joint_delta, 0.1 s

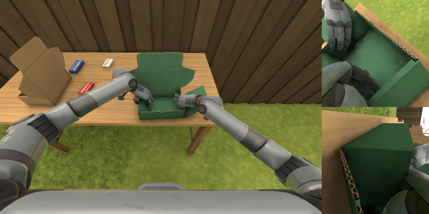R joints 17 42 -38 100 65 -26 -88, 616 -119 40, 79 10 -61, -10 99 4, 0, tips 17 40 122, 24 55 124, 6 56 124, -13 57 120. L joints 43 41 -52 89 73 -63 -48, 586 113 39, 12 18 -98, -4 98 18, 48, tips 17 -18 124, 27 -82 125, 6 -82 125, -15 -78 121. Torso joints 678. Base. Head 0 54. Camera 121 1 643, 59 0 -81, 0 -100 0

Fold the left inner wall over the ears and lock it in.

R500504492490530520460500t501507498i499493497m500499499r500501500 L498500484509449526503492t500496499i500506500m500503499r500502500 B500500500 E499500
